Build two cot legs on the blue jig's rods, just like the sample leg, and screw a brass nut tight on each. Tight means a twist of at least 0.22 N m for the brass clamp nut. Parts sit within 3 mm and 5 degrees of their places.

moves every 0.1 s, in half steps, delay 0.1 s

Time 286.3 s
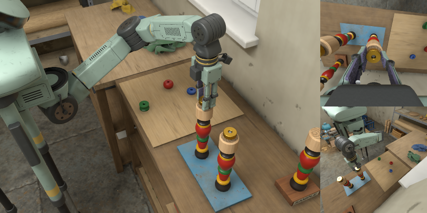C543 R525665438500600500463500593036e468639499

R504502501500614500500e500498500
R504502501500612500500
R504502501499610498500e501504502
R504502499499610498500e498500501
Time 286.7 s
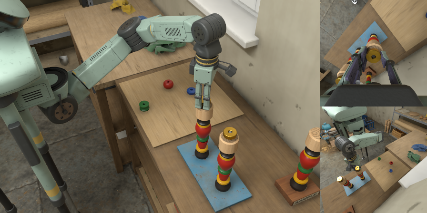C543 R525665438500600500543500590036e469640499

R504502499500614500500e500502500
R504502499500610500500e498498501
R504502499498612501500
R504502499498610501500e499496498
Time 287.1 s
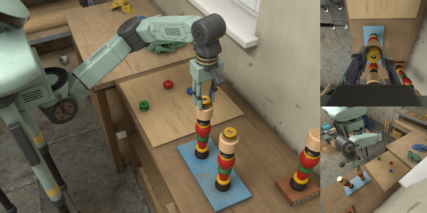C543 R525665438500600500598500519036e469640499

R503502497498612501500
R503502497500612500500e499496498
R503502497500612500500e497496499
R501502497500610500500e500500500
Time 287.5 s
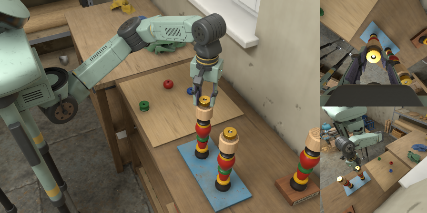C543 R525665438500600500580500440036e468639499

R501502497500614500500e500498500
R501502497500612500500
R501502497500612500500e500502500
R501502497500610500500e499498498
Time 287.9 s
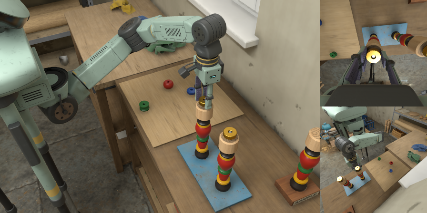C543 R525665438500600500520500402036e469640499

R501502497500610500500
R499502498500596500500
R500502500500576500500
R500502500500544500500
